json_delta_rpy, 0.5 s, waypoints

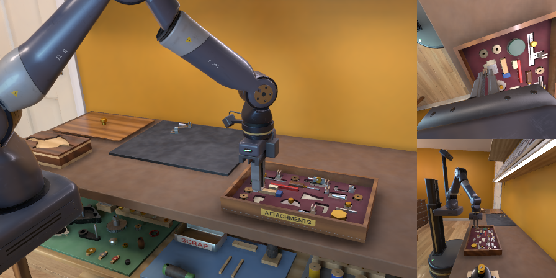R 397 -410 63, 0 0 -100, 100 -2 0, 9. Base. Camera -374 -692 515, 82 43 -38, 44 -89 -6

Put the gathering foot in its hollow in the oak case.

{"arm": {"position": {"x": -0.8, "y": 0.1, "z": -20.2}, "grip": 0.06}, "base": {"forward": 0.1, "left": 0.1, "turn_left": 0.0}}
